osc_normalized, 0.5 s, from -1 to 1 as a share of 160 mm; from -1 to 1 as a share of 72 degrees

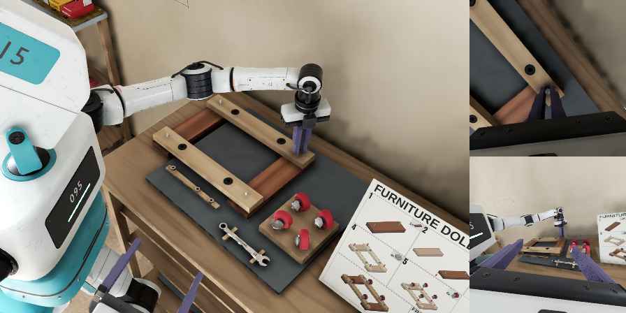R 353 -68 255, 15 99 -7, 94 -16 -29, 128. L 565 487 71, 0 0 -100, 89 45 0, 12. Base. Camera 585 -518 1076, -15 67 -73, 98 22 1

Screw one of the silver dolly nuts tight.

[0.000, 0.000, 0.000, 0.000, 0.000, 0.000, -1.00, 0.003, -0.001, 0.003, 0.000, -0.003, -0.795, 0.87, 0.000, 0.000, 0.000]
